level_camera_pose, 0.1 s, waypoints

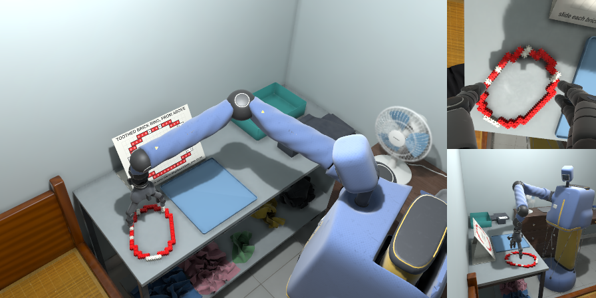R -288 1443 1106, 0 100 1, 69 -1 72, 140, tips 0 -82 177, 15 80 178, -15 80 178. Base. Camera 2320, 2 69 72, 100 -3 0
R428861526500600501569499572140t500500500i500500500m500500500 B500500500

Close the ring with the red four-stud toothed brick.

R428858521500600501582500557140i500499500m500499500
